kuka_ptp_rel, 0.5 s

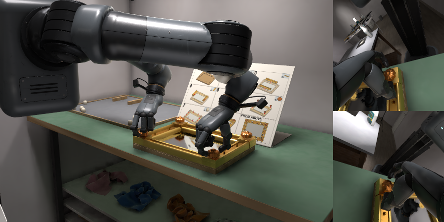R joints 68 59 -77 96 116 -97 -124, 469 -211 51, -1 0 -100, -99 12 1, 25, tips 17 17 108, 27 75 109, 6 43 75, -13 41 67. L joints 75 55 -85 114 121 -63 -79, 391 43 49, -1 0 -100, 77 64 -1, 25, tips 17 -18 108, 27 -75 109, 6 -44 75, -13 -40 67. Torso joints 629. Base. Camera -112 -860 393, 53 81 -25, 84 -55 1

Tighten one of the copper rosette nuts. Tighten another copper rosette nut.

R: PTP_REL {A1 4.38, A2 -3.23, A3 -7.03, A4 5.67, A5 -10.92, A6 -6.03, A7 -21.13}
R: GRIP(25.3)
L: PTP_REL {A1 1.48, A2 10.25, A3 -7.70, A4 12.42, A5 -15.43, A6 23.75, A7 34.42}
SET_torso({t1 -1.0})
